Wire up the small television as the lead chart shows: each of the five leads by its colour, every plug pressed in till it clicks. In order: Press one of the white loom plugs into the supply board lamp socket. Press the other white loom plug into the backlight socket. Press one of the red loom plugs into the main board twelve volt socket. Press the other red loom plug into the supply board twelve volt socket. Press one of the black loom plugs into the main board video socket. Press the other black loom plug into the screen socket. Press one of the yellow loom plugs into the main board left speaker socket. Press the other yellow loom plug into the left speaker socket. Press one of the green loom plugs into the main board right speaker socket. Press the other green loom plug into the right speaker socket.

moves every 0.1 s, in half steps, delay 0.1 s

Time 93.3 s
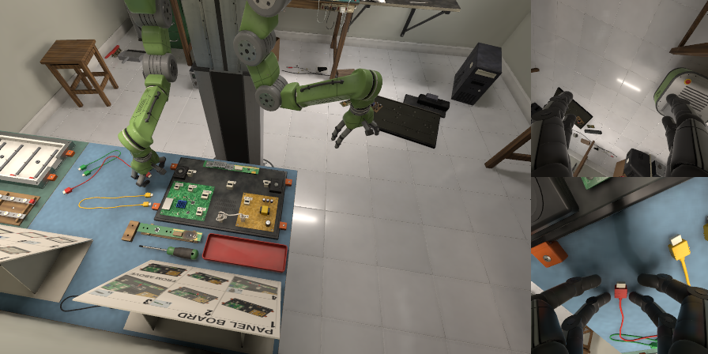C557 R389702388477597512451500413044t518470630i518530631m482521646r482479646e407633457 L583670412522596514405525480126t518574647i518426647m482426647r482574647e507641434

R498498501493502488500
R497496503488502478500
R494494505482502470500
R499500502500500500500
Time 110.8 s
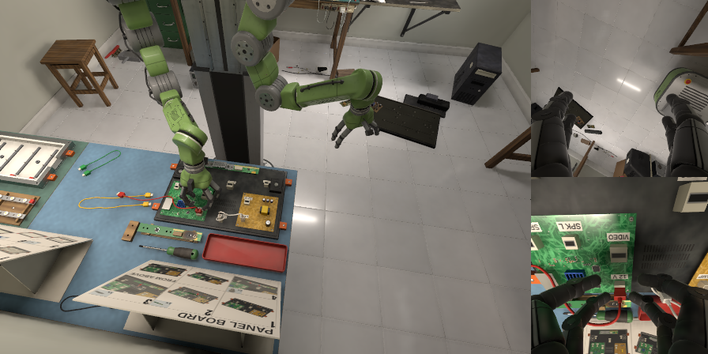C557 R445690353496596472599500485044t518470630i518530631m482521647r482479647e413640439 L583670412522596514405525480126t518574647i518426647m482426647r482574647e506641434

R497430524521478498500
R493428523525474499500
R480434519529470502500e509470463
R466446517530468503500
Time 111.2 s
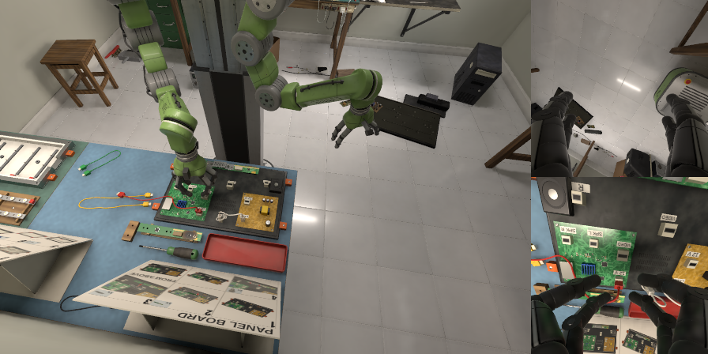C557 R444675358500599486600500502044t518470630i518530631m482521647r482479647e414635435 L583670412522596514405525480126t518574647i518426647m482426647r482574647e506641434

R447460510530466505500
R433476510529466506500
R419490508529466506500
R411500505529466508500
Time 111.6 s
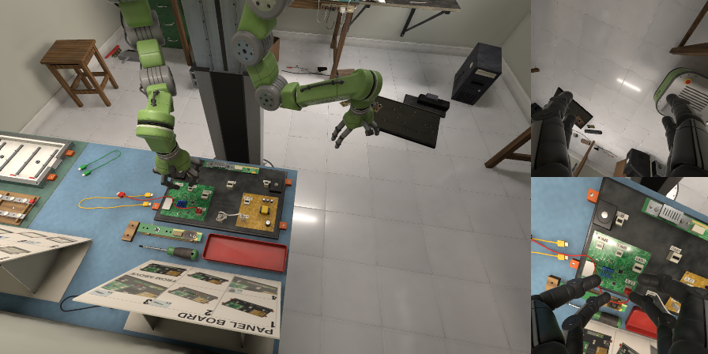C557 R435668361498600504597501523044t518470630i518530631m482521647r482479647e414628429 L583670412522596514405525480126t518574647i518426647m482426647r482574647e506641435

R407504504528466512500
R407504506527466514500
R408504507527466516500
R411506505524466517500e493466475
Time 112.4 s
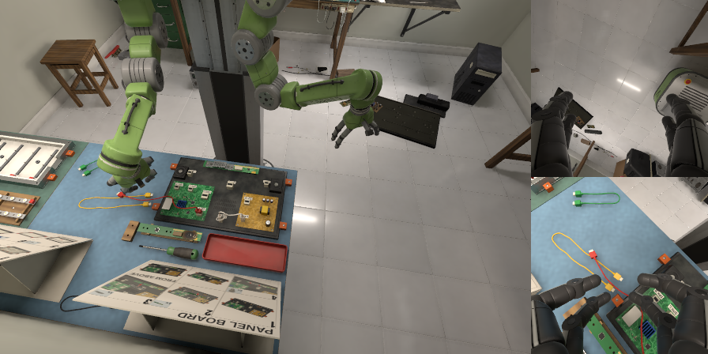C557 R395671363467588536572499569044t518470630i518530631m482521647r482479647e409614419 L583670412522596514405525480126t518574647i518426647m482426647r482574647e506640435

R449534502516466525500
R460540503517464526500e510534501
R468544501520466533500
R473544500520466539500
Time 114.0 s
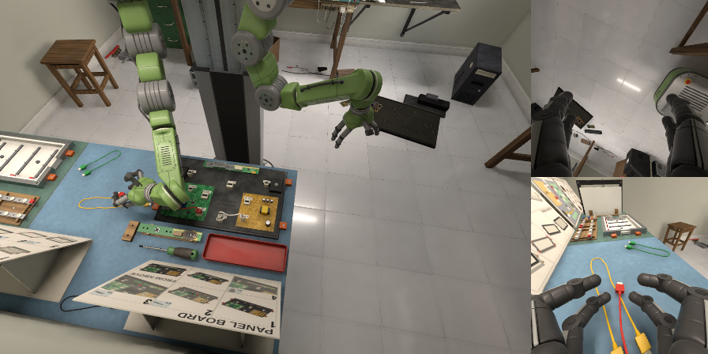C557 R377688363413540530533500594044t518470630i518530631m482521647r482479647e416628411 L583670412522596514405525480126t518574647i518426647m482426647r482574647e506641435

R465534515496500493500
R465532513497500495500
R472528511497500497500
R481522507499500498500
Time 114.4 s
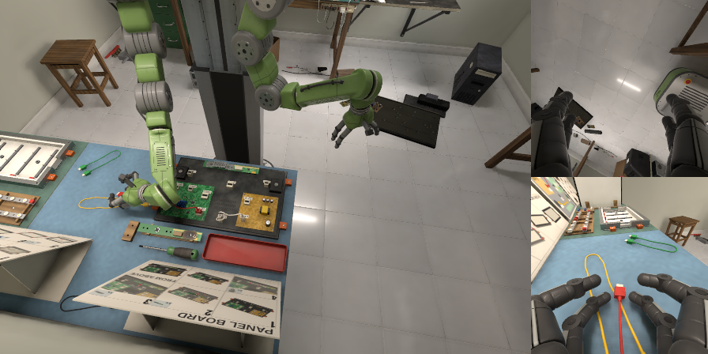C557 R370695366415544530534500594044t518470630i518530631m482521647r482479647e413631414 L583670412522596514405525480126t518574647i518426647m482426647r482574647e506641435

R490514505
R494508505
hold
hold
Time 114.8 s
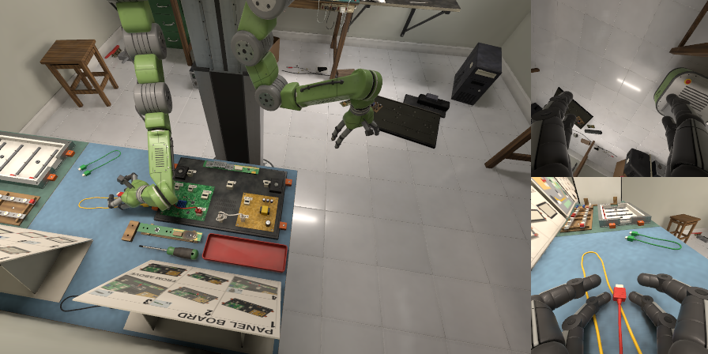C557 R368698367416544530534500594044t518470630i518530631m482521647r482479647e412631414 L583670412522596514405525480126t518574647i518426647m482426647r482574647e506641435

hold
Rm500485497r500514498
Rm500481493r500519493
Rm500481492r500519492
Rm500482492r500519492
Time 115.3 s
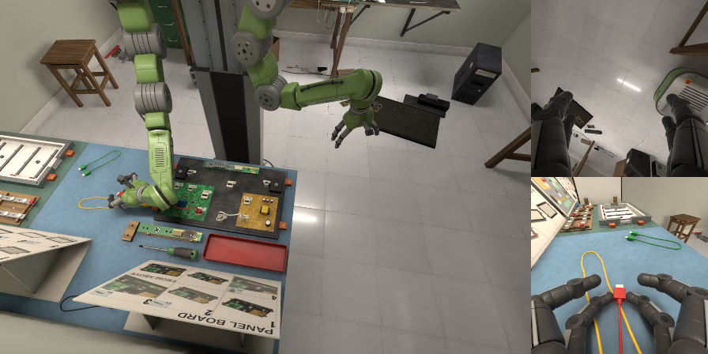C557 R368698367416545530534500594044t518470630i518530631m482515646r482484646e412632414 L583670412523596514405525480126t518574647i518426647m482426647r482574647e506641435

Rm500482492r500518492
hold
hold
hold
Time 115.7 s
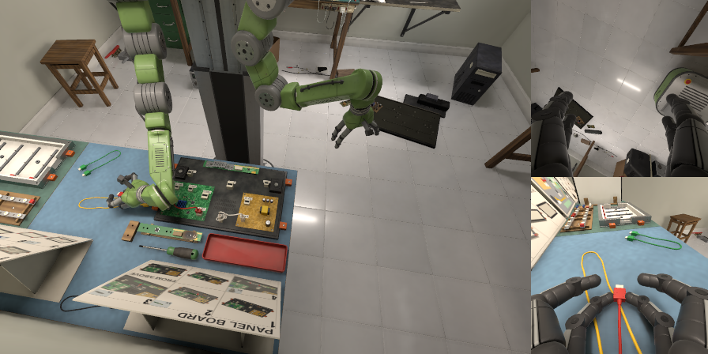C557 R368698367416545530534500594044t518470630i518530631m482514645r482485645e412632414 L583670412523596514405525480126t518574647i518426647m482426647r482574647e506641435

hold
R498494501499502498500
R498484501498506493500
R500472500495510488500
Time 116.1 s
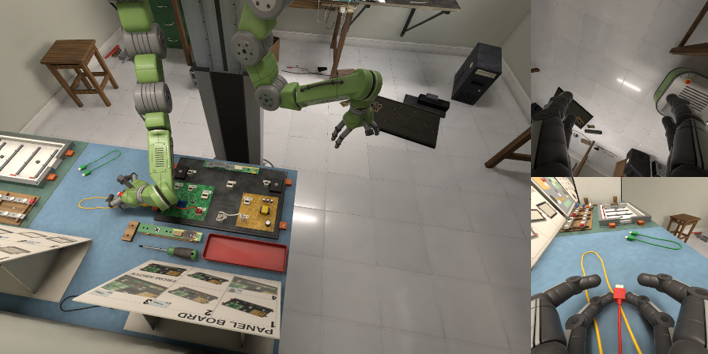C557 R368698367416545530534500594044t518470630i518530631m482514645r482485645e412631414 L583670412523596514405525480126t518574647i518426647m482426647r482574647e506641435

R506460500494514486500
R517444499491518481500
R530430496488522478500
R546420492486526475500
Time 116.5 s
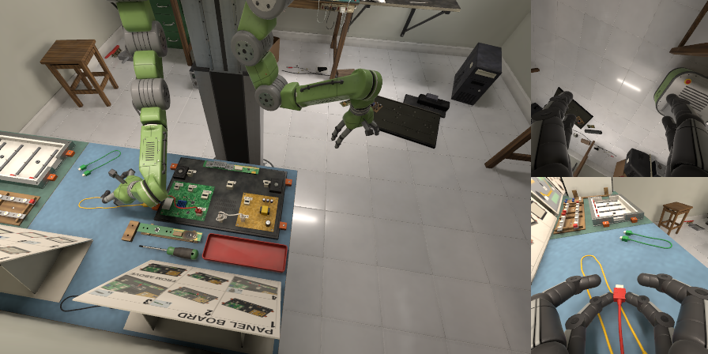C557 R369692367423553535541500591044t518470630i518530631m482514645r482485645e410629416 L583670412523596514405525480126t518574647i518426647m482426647r482574647e506641435

R560418488486526475500
R572420488486526475500
R582424490484528475500
R592432493482528476500
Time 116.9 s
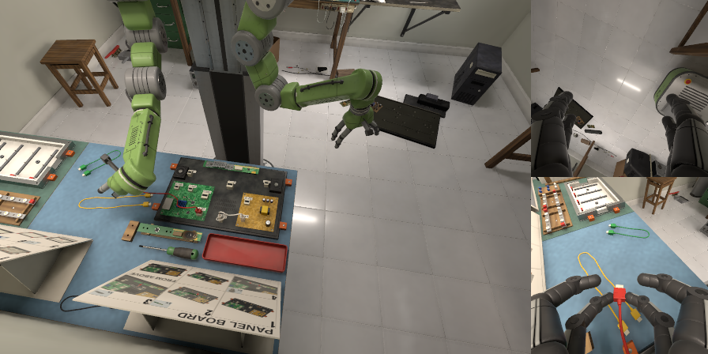C557 R383674364443572540558501582044t518470630i518530631m482514645r482485645e411617415 L583670412523596514405525480126t518574647i518426647m482426647r482574647e506641435

R598440493481528478500
R603450497481528478500e515440498
R609456496479528477500e515464504
R611466499479528479500e516482509
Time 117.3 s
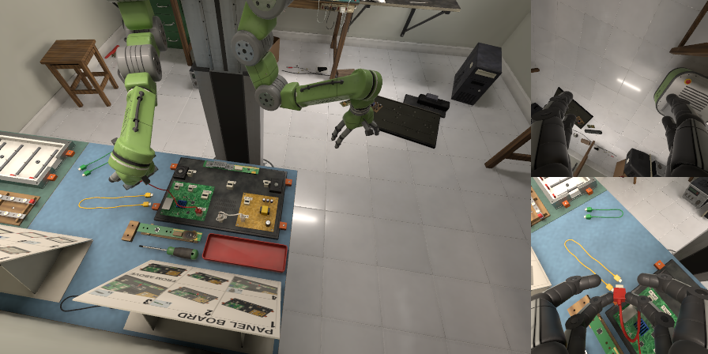C557 R404661362463585537572502569044t518470630i518530631m482514645r482485645e413601415 L583670412522596514405525480126t518574647i518426647m482426647r482574647e506641435

R613474499479528479500e517492513
R615484500476526481500e516502515
R615494500476526483500
R616506502475526485500
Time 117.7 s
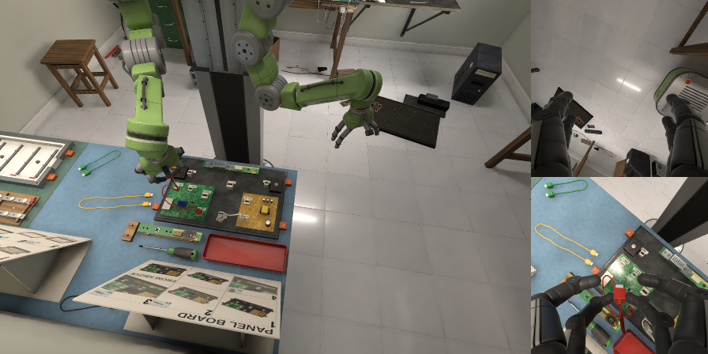C557 R428656361481594527584502554044t518470630i518530631m482514645r482485645e417600418 L583670412523596514405525480126t518574647i518426647m482426647r482574647e506641435

R617518505473526484500
R619528505471526485500
R617534507471528485500
R608542506470526487500
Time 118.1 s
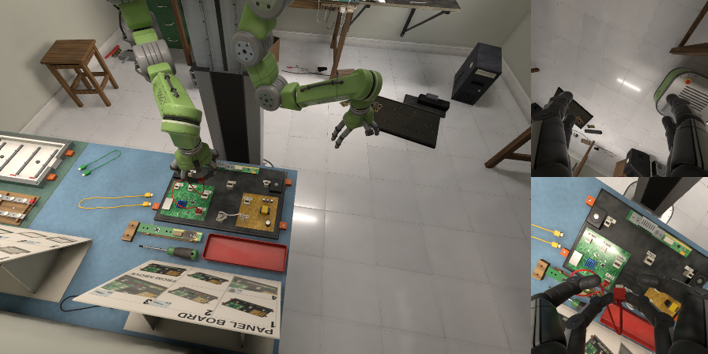C557 R450658361493599513592502540044t518470630i518530631m482514645r482485645e422605422 L583670412522596514405525480126t518574647i518426647m482426647r482574647e506641434

R600552508470526489500
R585562508469526491500
R570568510469526491500
R552572507469524493500
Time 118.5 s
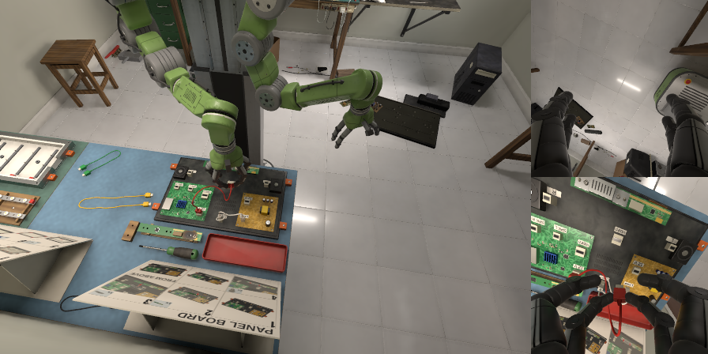C557 R475670361500600490598502519044t518470630i518530631m482514645r482485645e426613427 L584670412522596514405525480126t518574647i518426647m482426647r482574647e506641434

R538568505470524495500
R524558505474520497500
R516546503478516498500
R508532502484510497500
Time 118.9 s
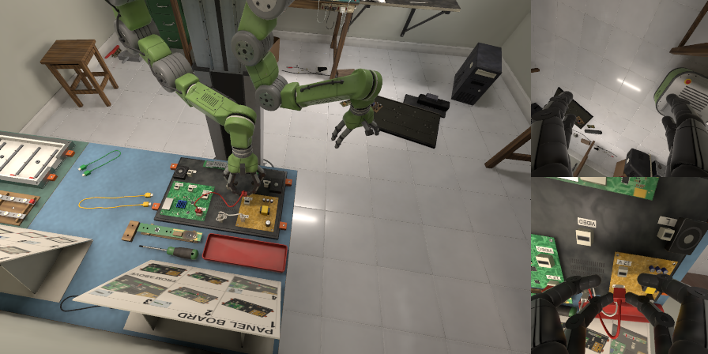C557 R483682361500596473600501503044t518470630i518530631m482514645r482485645e427620432 L583670412523596514405525480126t518574647i518426647m482426647r482574647e506641435

R503520503490506499500
R499510502494504500500
hold
hold
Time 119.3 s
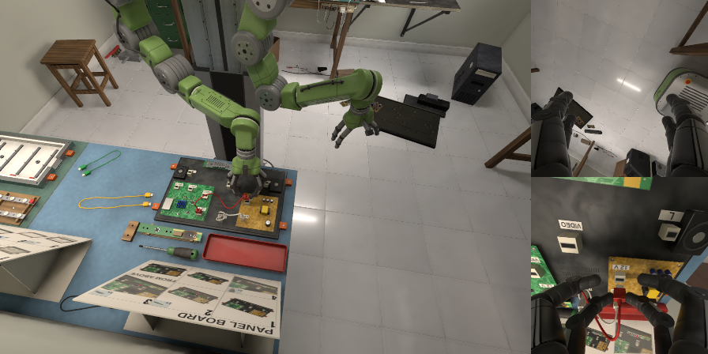C557 R485688361498593464600501496044t518470630i518530631m482514645r482485645e427623433 L583670412522596514405525480126t518574647i518426647m482426647r482574647e506641435

hold
hold
hold
hold
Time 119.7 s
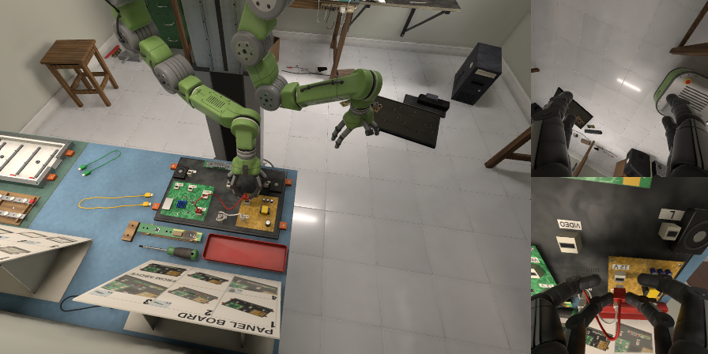C557 R485688361498593463600501496044t518470630i518530631m482514645r482485645e427623433 L583670412522596514405525480126t518574647i518426647m482426647r482574647e506641435

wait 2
R499502502502500499500
R499504502504502499500
R499506502506504502500
R500508500506504502500
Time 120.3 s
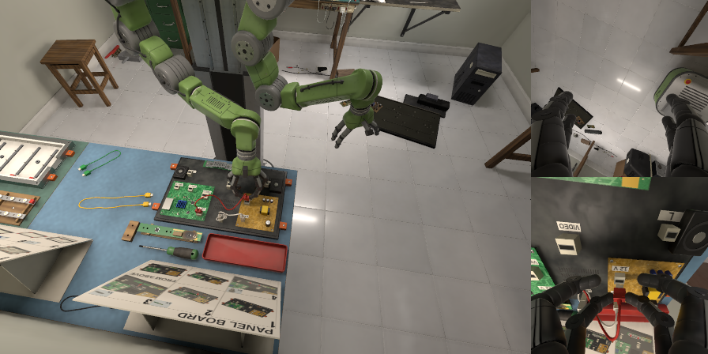C557 R485689361497594465600501495044t518470630i518530631m482514645r482485645e428623433 L583670412522596514405525480126t518574647i518426647m482426647r482574647e506641435

R500510500506502500500
R499512502
R498510501
R497510503
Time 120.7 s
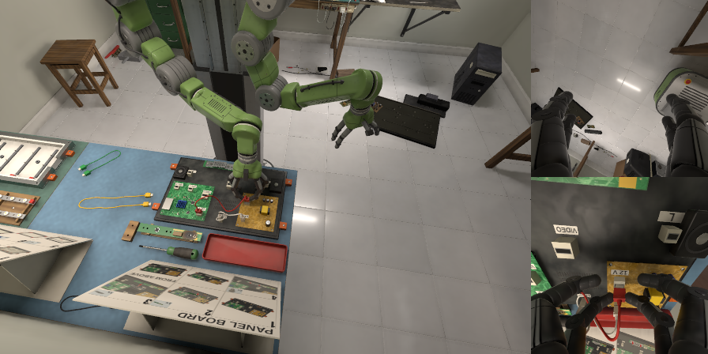C557 R485691361497595469600501493044t518470630i518530631m482514645r482485645e429622431 L583670412522596514405525480126t518574647i518426647m482426647r482574647e506641435

R497510503
R497510503
R497510503
hold
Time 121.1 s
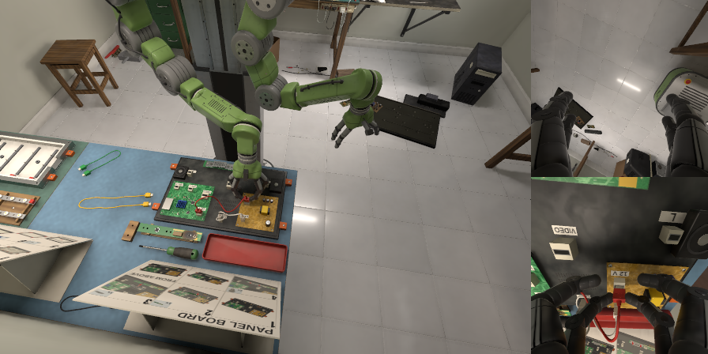C557 R485692361497595468600501493044t518470630i518530631m482514644r482484645e429623431 L583670412523596514405525480126t518574647i518426647m482426647r482574647e506641435

hold
R496512501
R494514500
R494516505
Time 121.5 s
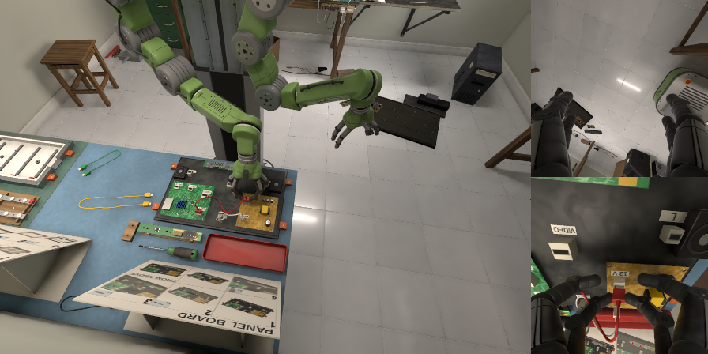C557 R485692361497595468600501493044t518470630i518530631m482513644r482484645e429623431 L583670412522596514405525480126t518574647i518426647m482426647r482574647e506641434

R496516507
R495514509
hold
R494514505
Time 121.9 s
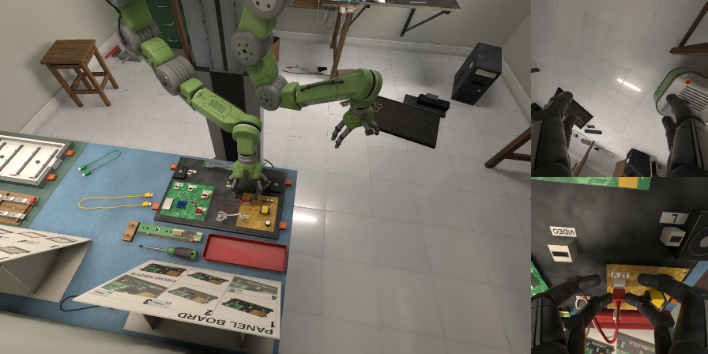C557 R485692361497594467600501493044t518470630i518530631m482513644r482484645e429623431 L583670412522596514405525480126t518574647i518426647m482426647r482574647e506641434

hold
R493514502
hold
R495514503
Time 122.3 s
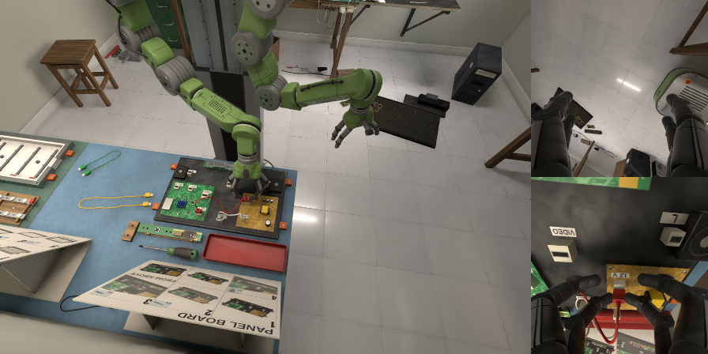C557 R485693361497594467600501493044t518470630i518530631m482513644r482484645e429623431 L583670412522596514405525480126t518574647i518426647m482426647r482574647e506641434

hold
hold
R496514501
R496516499
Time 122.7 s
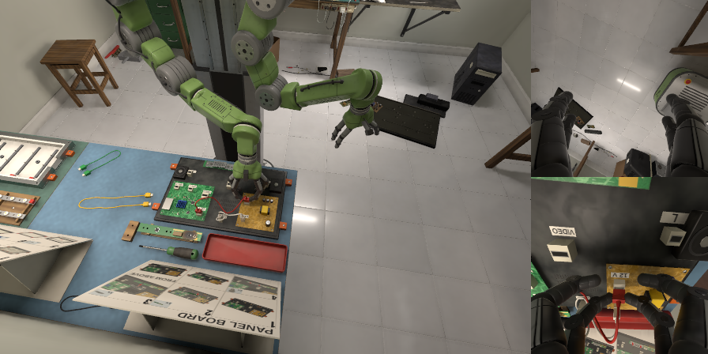C557 R485693361497594467600501493044t518470630i518530631m482513644r482484645e429623431 L583670412522596514405525480126t518574647i518426647m482426647r482574647e506641434

R495516503
R494516507
hold
R496512505
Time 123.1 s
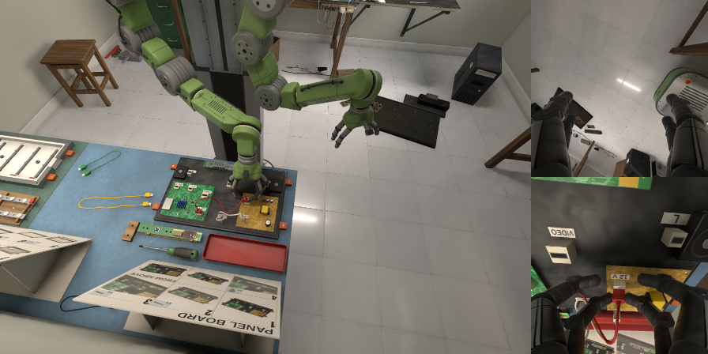C557 R485694361497595467600501493044t518470630i518530631m482513644r482484645e429623431 L583670412522596514405525480126t518574647i518426647m482426647r482574647e506641434

R494512505
R495512503
hold
hold
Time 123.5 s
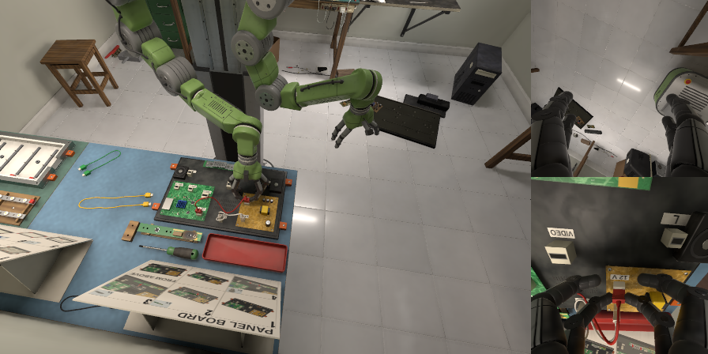C557 R485694361497594467600501493044t518470630i518530631m482513644r482484645e429623431 L583670412522596514405525480126t518574647i518426647m482426647r482574647e506641435

Rm500510499r500492500
Rm500508498r500489500
Rm500508498r500489499
R498500499m500509499r500495500
Rm500504503r500502501
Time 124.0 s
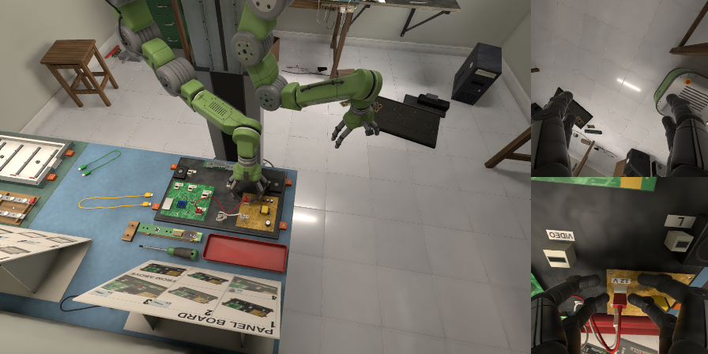C557 R485695361496595468600502493044t518470630i518530631m482519642r482477645e429624431 L584670412522596514405525480126t518574647i518426647m482426647r482574647e506641434

Rm500499503r500504502
Rm500496503r500504502
Rm500497502r500503501
Rm500499502
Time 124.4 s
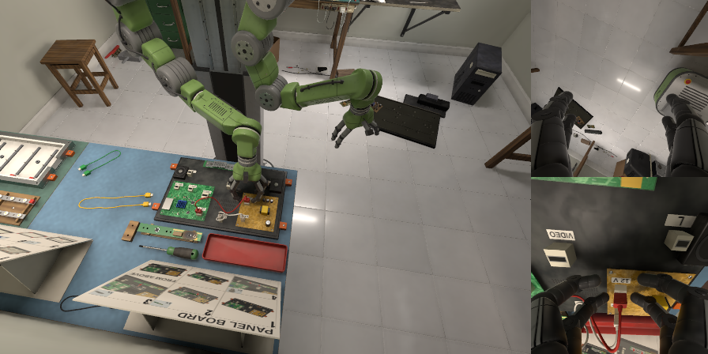C557 R485695361497595469600501493044t518470630i518530631m482523645r482477646e429624431 L583670412522596514405525480126t518574647i518426647m482426647r482574647e506641435

hold
hold
R499494504
R498488508
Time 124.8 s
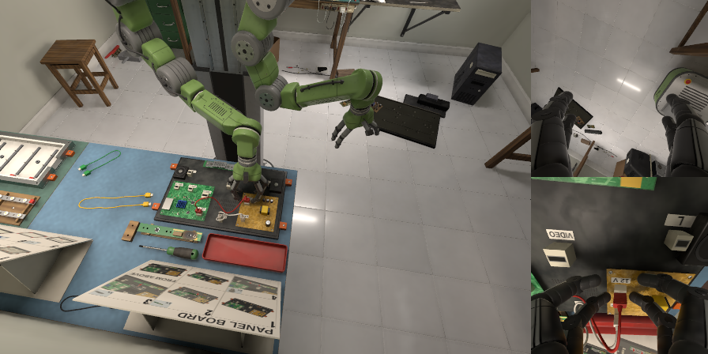C557 R485695361497595469600501493044t518470631i518530631m482522647r482479646e429624431 L583670412522596514405525480126t518574647i518426647m482426647r482574647e506641435

R499476512500498500500
R497462516502492501500
R498442520504484501500
R495428526506476500500
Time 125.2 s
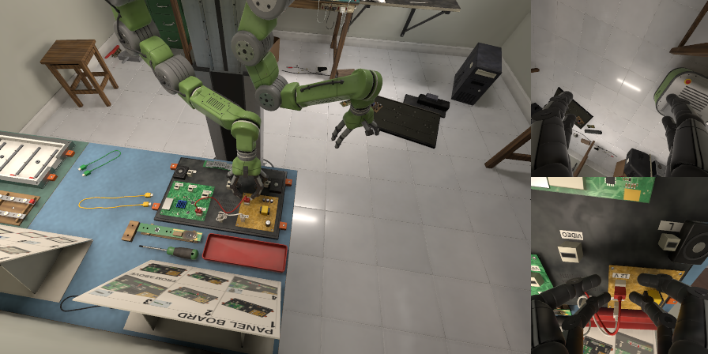C557 R485689364498595469600501497044t518470630i518530631m482522647r482479646e428623433 L583670412522596514405525480126t518574647i518426647m482426647r482574647e506641435

R491414524508466500500
R483406522510458501500
R467410513512452503500
R450422506513450506500e479482502
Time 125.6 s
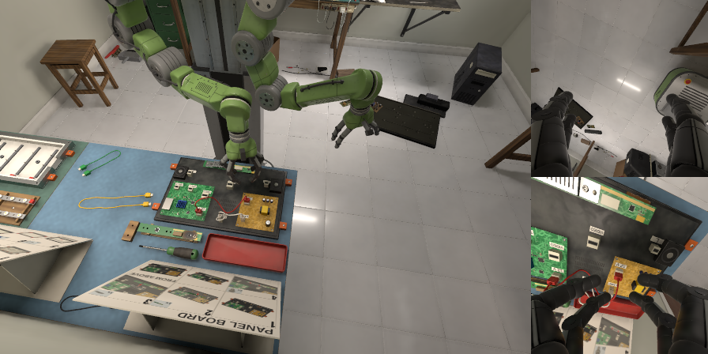C557 R483671369505597475597501524044t518470630i518530631m482522647r482479646e423618436 L583670412522596514405525480126t518574647i518426647m482426647r482574647e506641435

R428438496513450506500e477494500
R410452486513448506500
R395466476510448507500
R384478468510448509500
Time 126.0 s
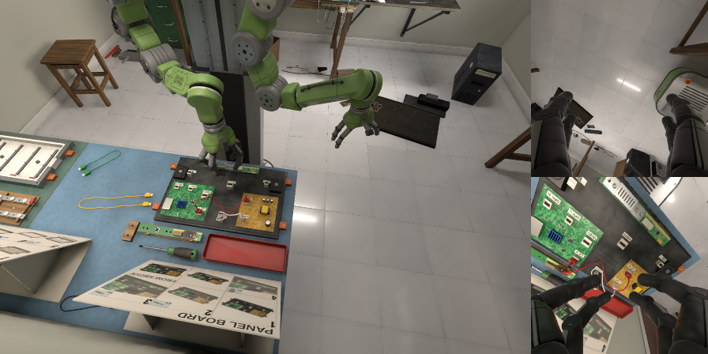C557 R467659367510598486582500558044t518470630i518530631m482522647r482479646e418616437 L583670412522596514405525480126t518574647i518426647m482426647r482574647e507641434

R383486460509448511500
R387492453509450511500
R390498447507450510500
R397502447505452510500
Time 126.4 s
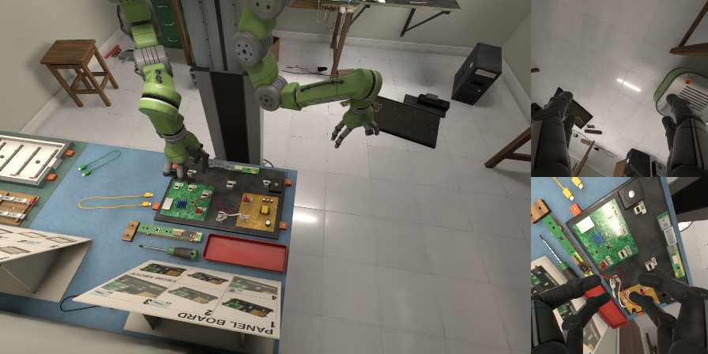C557 R443656359507600495555500584044t518470630i518530631m482522647r482479646e414614433 L583670412522596514405525480126t518574647i518426647m482426647r482574647e507641434

R412504452503458511500
R428504460504466509500
R449502475502478507500
R469500485499486504500
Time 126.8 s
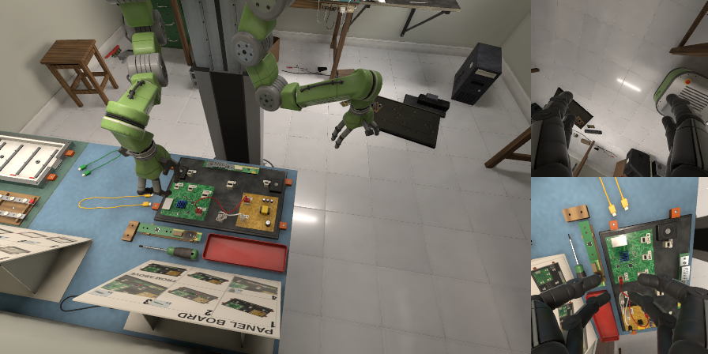C557 R428657350502600500531499595044t518470630i518530631m482522647r482479646e412614424 L583670412522596514405525480126t518574647i518426647m482426647r482574647e507641434

R485500494499492504500
R494500500
hold
hold
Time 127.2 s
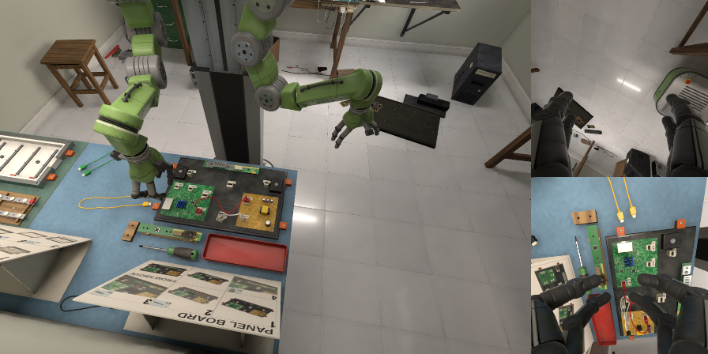C557 R423657348500600500525500597044t518470630i518530631m482522647r482479646e411614421 L583670412522596514405525480126t518574647i518426647m482426647r482574647e507641434

hold
B504494500
B512483500
B520472500
B527464499
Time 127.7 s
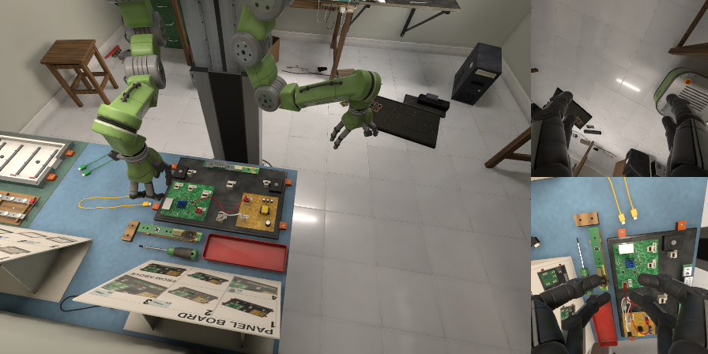C557 R422657347500600500525500597044t518470630i518530631m482522647r482479646e408614420 L582670411522597514405525480126t518574647i518426647m482426647r482574647e503641433

B532457499
B534453499
R501500498 B533454499
B531457500
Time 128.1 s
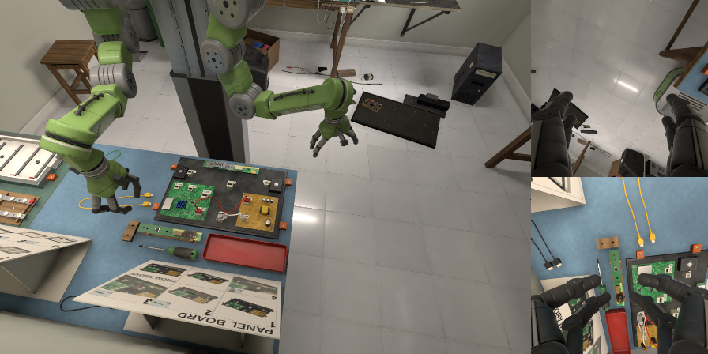C557 R398657335500600500525500597044t518470630i518530631m482522647r482479646e387614409 L559670399523596514405525480126t518574647i518426647m482426647r482574647e482641422

B527463500
B521472499
B513482499
hold
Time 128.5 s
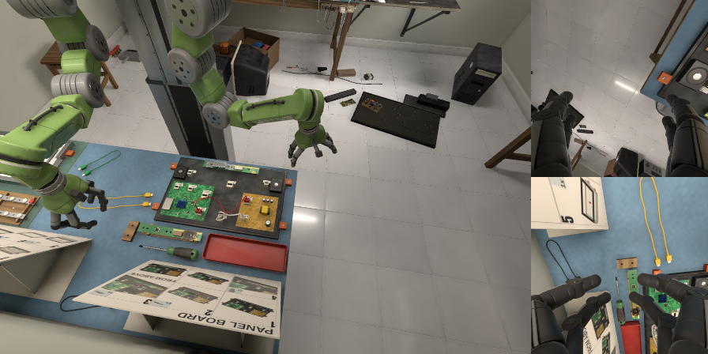C557 R380657326501600500525500597044t518470630i518530631m482522647r482479646e369614400 L540669389523596514405526480126t518574647i518426647m482426647r482574647e464641412

hold
hold
hold
hold
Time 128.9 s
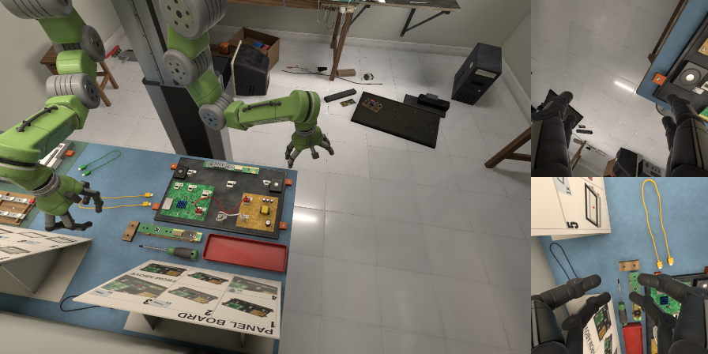C557 R378657325500600500525500597044t518470630i518530631m482522647r482479646e367614399 L539670389523596514405525480126t518574647i518426647m482426647r482574647e462641411

hold
hold
hold
hold
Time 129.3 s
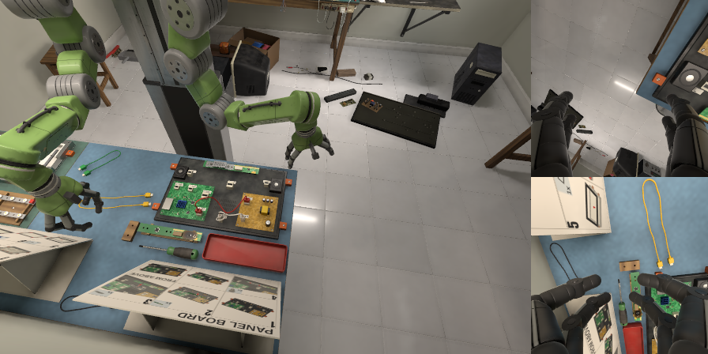C557 R378657325500600500525500597044t518470630i518530631m482522647r482479646e367614399 L539670388523596514405525480126t518574647i518426647m482426647r482574647e462641412

hold
hold
R498502493500498500500
R498508485500496500500
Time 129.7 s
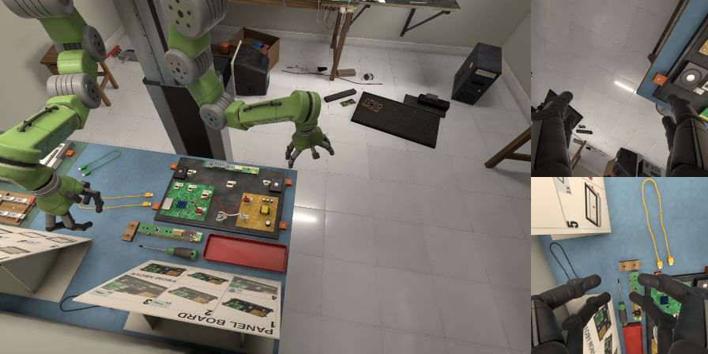C557 R379657325500600500525500597044t518470630i518530631m482522647r482479646e367614399 L539670389523596514405525480126t518574647i518426647m482426647r482574647e462641411

R500512471498494499500
R502518457498490499500
R502524440496486501500
R503530430496484501500
